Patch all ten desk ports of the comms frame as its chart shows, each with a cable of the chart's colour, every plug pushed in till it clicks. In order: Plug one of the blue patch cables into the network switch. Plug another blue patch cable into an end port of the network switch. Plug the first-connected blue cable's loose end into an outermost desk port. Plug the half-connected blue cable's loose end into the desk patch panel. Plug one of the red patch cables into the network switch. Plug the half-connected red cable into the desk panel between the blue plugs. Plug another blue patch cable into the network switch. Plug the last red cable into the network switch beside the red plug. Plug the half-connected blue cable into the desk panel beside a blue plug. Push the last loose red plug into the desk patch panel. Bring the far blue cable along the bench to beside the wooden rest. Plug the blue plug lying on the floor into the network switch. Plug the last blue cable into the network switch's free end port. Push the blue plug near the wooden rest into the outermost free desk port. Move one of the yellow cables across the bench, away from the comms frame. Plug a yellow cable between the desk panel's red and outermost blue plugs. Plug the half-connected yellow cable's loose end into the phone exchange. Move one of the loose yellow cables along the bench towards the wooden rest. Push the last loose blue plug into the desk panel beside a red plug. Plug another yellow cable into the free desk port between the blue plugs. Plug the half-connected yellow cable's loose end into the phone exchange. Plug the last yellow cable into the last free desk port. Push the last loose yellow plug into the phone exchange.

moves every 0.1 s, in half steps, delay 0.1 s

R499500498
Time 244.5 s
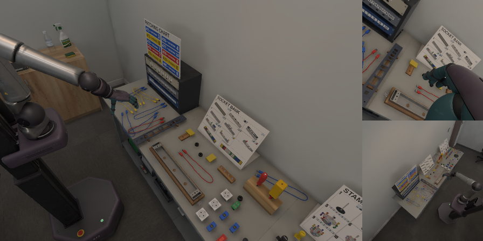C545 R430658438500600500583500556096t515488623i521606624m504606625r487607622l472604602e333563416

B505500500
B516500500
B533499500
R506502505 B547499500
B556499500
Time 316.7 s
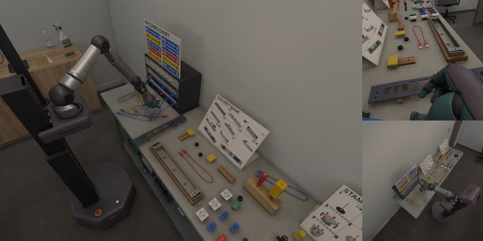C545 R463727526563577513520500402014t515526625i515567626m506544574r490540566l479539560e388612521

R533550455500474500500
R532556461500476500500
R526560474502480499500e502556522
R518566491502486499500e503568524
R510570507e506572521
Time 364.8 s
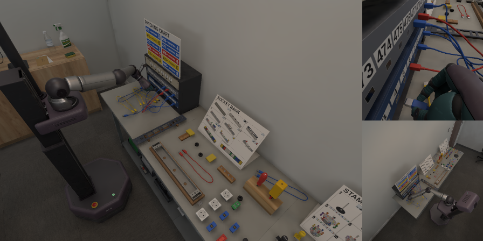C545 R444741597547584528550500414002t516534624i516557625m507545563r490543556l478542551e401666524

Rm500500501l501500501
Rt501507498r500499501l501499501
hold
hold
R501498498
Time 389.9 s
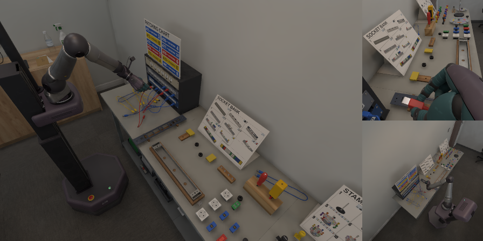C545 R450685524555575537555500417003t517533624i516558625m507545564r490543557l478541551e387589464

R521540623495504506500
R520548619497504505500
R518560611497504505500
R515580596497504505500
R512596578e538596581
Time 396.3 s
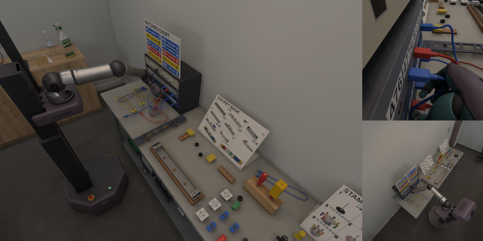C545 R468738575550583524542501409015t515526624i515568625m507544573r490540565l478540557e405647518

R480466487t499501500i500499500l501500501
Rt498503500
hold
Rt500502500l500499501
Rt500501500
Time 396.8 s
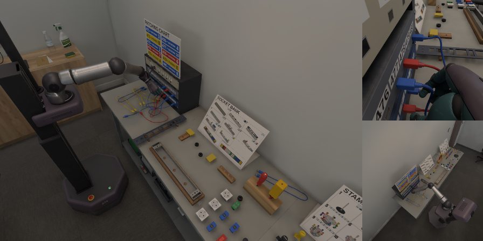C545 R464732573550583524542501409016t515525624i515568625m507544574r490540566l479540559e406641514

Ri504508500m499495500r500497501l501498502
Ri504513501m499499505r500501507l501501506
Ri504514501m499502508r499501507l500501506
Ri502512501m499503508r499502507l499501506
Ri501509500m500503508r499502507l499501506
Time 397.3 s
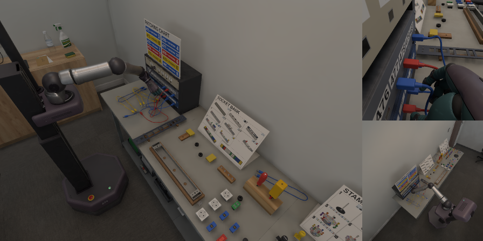C545 R464732573550583524542501409022t515526624i520582626m506543580r489540573l479539566e406641514

Ri501507500m500504508r499503507l499502506
Ri500505500m500505508r499503507l499503506
Ri500504500m500505508r500504507l499503506
Ri500504500m500506507r500504507l499504506
Ri500504500m499506507r500505507l500504506
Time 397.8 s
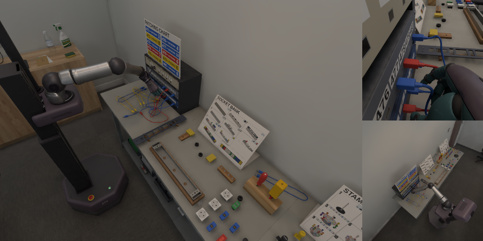C545 R464732573550583524542501409030t515526624i520592626m505550594r489544584l477542576e406641514

Ri500504500m500507507r500506507l500505506
Ri500504500m500507507r500506507l500505506
Ri500505499m500508506r500507507l499506505
Ri500506499m500509506r500507506l500506505
Ri501506498m500509506r500508506l500507505
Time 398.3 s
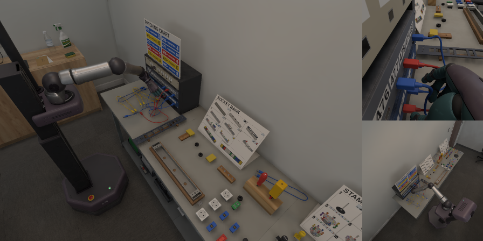C545 R464732573550583524542501409041t515526624i520601626m505562605r488555597l476552586e406641514

R497494497m500509505r500508506l500507504
R487480491m500510505r500509505l500506504
R477462486i500500501m499510504r500509505l500504503
R465444481m499511504r500510504l500502503
R460434478i500501500m499511503r500507504l500502503
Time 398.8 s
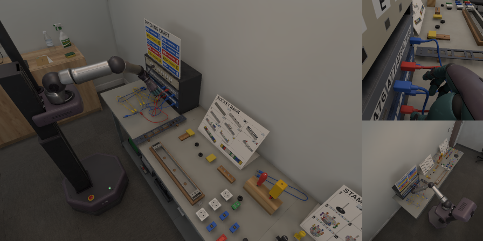C545 R462729572550583524542501409049t515526624i521605624m505576613r488568605l476560592e406639513

R458434479m500508503r500505503
R463438482m500505503r500503503l501502503
R468446482m500504503r500503503l501502502
R472454483m500504502r500503503l500502502
R478464488m500504502r500503503l500503502
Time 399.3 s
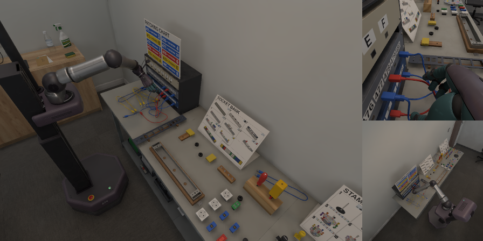C545 R454716568550583524542501409056t515526624i521605624m504588618r488576611l477563596e406627507

R485474492m500504502r500503503l500503502
R490486495m500504502r500504502l500502502
Rm500504502r500504502l500502502
Rm500504502r500504502l500502502
Rm500504502r500503502l500503502
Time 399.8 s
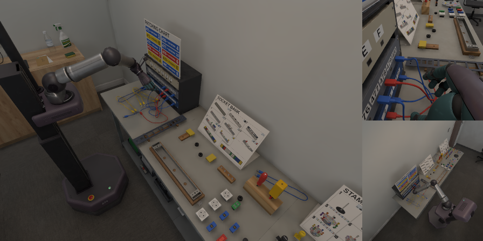C545 R452711567550583524542501409059t515526624i521606624m504595621r488582615l477567600e405622505

Rm500504502r500503502l500503502
R496498499500498500500i493493501m500467490r500470487l501478487
R489498499500490500500i493489501m502445454r502455451l502469458
R480498497502480499500i496486501m502456452r502465451
R470496496502468499500i499488500
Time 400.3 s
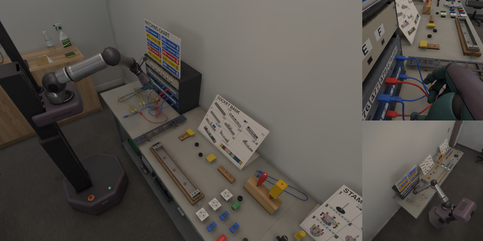C545 R451711567549583526545501411032t515526624i515596626m505549593r489543583l478539572e405622505

R463496494501462498500i500489500
R459496495499456498500i500489500e499472461
R457498496500456500500i500489500
R458498498500454500500i500488500
R457498496502454499500i500488500
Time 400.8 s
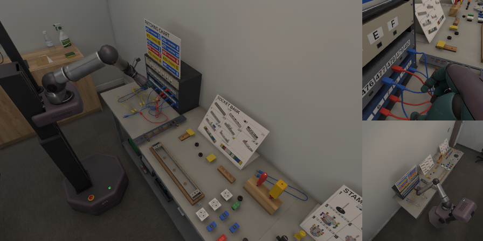C545 R443711567540583539569501427020t515526624i515577626m506544574r490540566l478539559e405616498

R457496496502454499500t501506499i501495499
R457496496502454499500t500499500i500500499
R458496498500456500500t500505499i500492499
R458498498500456500500t501513496i502483496m500500497r500500497l501501498
R458498500502454499500t502522492i503475492e497488455
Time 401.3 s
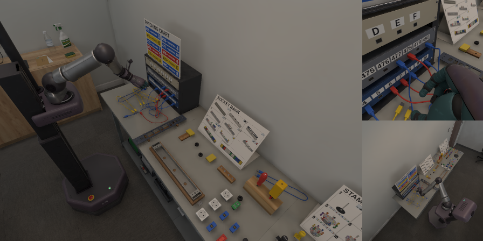C545 R433711567525582551589501455010t515530624i516566625m506544574r490540566l479539559e403610489

R458498498502454499500t500493501i499506501m500500501r500500501l500500501e498490451
R460496497502454499500m500500502e497492449
R460496499502454499500i498513504
R458496500502454499500m500500501
R458498500502454499500
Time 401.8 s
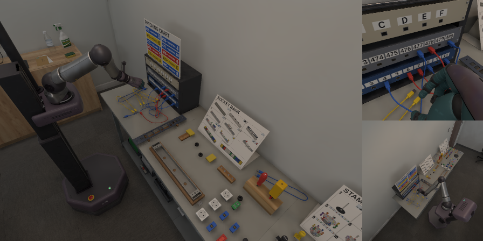C545 R424710568507582557599501487013t515527624i515567625m506544574r490540566l479539560e402607479

R458498500502456499500
R459498502502456499500
R459496502500454500500
R459496502500454500500
R459496502501454502500
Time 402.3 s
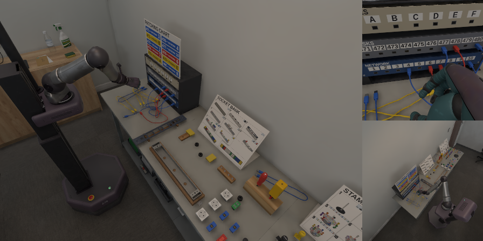C545 R414710568488582556598500521015t515526624i515567625m506544574r490540566l479539560e401606471

R459498502502454501500
R459498502502454501500
R459498502502456499500
R459496502502456499500
R457496504502454499500
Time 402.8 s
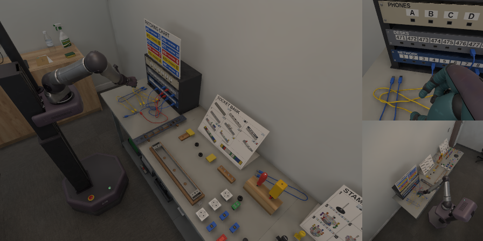C545 R405710569469581550585500552015t515526624i515567625m506544574r490540566l479539560e401608463

R457496504501454502500
R457498504501454502500
R457498504501456502500
R457498504502456499500
R457496504502454499500
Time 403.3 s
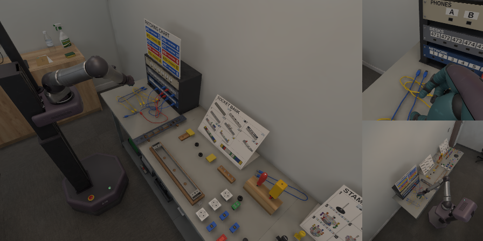C545 R394709569453581535560500580015t515526624i515567625m506544574r490540566l479539560e403613459

R457496504500454500500
R456496507501454502500
R456498507501456502500
R454498507501454502500
R456498507500454500500
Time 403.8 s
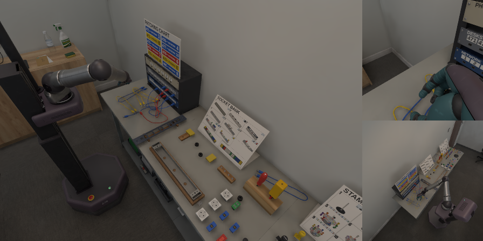C545 R386709570444580520533500594015t515526624i515567625m506544574r490540566l479539560e405617461

R456496507500454500500
R454498505501456502500
R454496505501456502500e512514542
R454498507501456502500
R454496507501456502500
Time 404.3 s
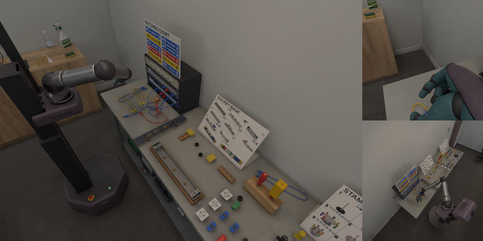C545 R376709571440580500500500600015t515526624i515567625m506544574r490540566l479539560e408622468

R456498507500458500500
R460496505500462500500
R464498504500466500500
R470498503501470502500
R473498502500474500500
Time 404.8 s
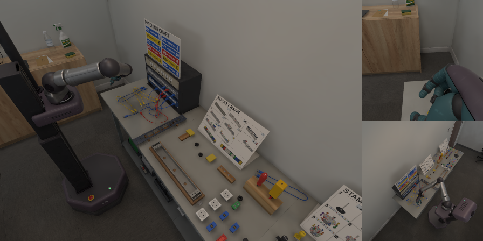C545 R367708572442580482471500596015t515526624i515567625m506544574r490540566l479539560e410624478

R480498502500480500500
R484498501500486500500
hold
hold
R498498499
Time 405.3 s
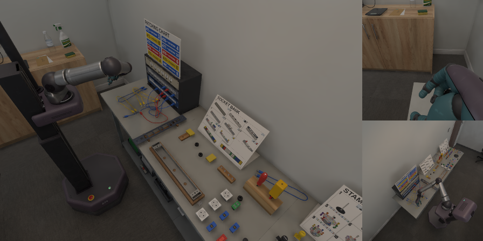C545 R364708572444579475459500591015t515526624i515567625m506544574r490540566l479539560e410625484

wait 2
B500498500
B501491500
B501478500
B502463500
B503450501
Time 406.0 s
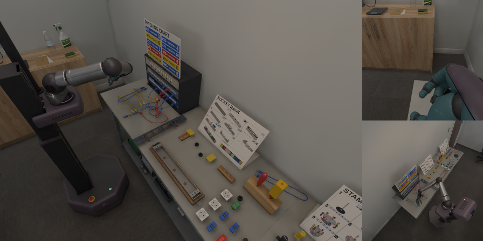C545 R367708568445579475459500591015t515526624i515567625m506544574r490540566l479539560e412625481

B503442501
B503437501
B504435500
B504437500
B503443500
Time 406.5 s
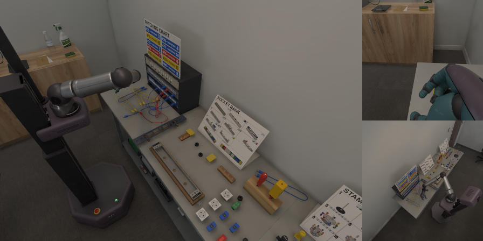C545 R386708543444579475459500591015t515526624i515567625m506544574r490540566l479539560e430625458

B503452501
B502463501
B502476500
hold
hold
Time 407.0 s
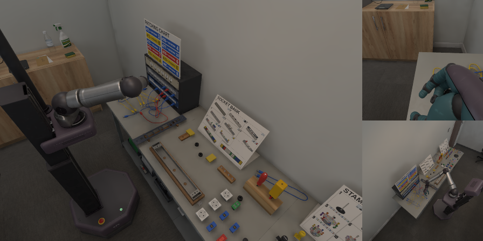C545 R398708527444579476459499591015t515526624i515567625m506544574r490540566l479539560e444625440

hold
hold
hold
hold
hold
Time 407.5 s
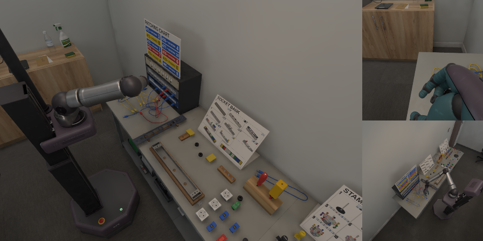C545 R398708528444579475459500591015t515526624i515567625m506544574r490540566l479539560e444625440

hold
R507518504
R517542510
R530570516
R533588520
R530600518
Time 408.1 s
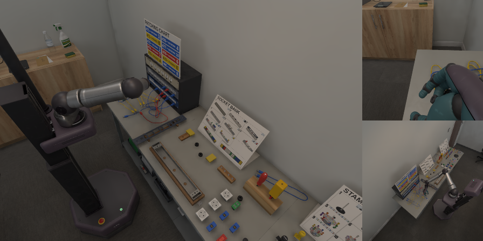C545 R400714529444579475459500591015t515526624i515567625m506544574r490540566l479539560e445630442

R523604514
R515596508
R507586504
R504574501
R502564499
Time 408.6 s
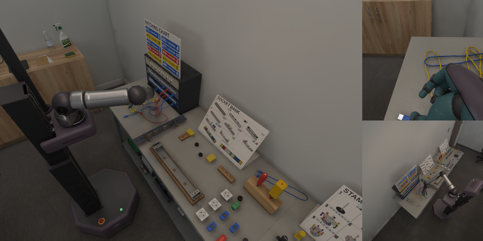C545 R405735532444579475459500591015t515526624i515567625m506544574r490540566l479539560e447646449

R502550499
R500538500
R500522500
hold
R499502498
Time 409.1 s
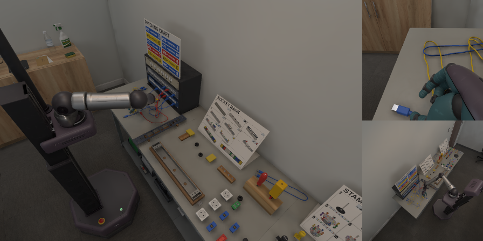C545 R406746533444579475459500591015t515526624i515567625m506544574r490540566l479539560e446654451

hold
hold
R490510493
R481522485
R471532479
R471536479
